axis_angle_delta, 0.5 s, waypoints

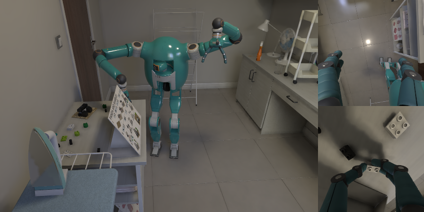R 450 -254 783, 0 0 -100, -74 68 0, 16, tips 0 -17 144, 12 9 142, -12 24 147. L 359 379 1152, 22 0 -98, 0 -100 0, 126, tips 0 75 145, 12 -74 147, -12 -74 147. Base. Camera 1831 260 1618, -86 -15 -49, -17 99 -1

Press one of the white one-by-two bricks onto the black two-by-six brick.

right position: 1.9 -10.4 5.2; rotation: 0.00 0.04 -1.00 12.4; gripper: 0.1; thumb: 0.0 1.3 -0.5; index: 0.0 -0.1 0.0; middle: 0.0 -2.1 -0.7
left position: 0.0 0.0 0.0
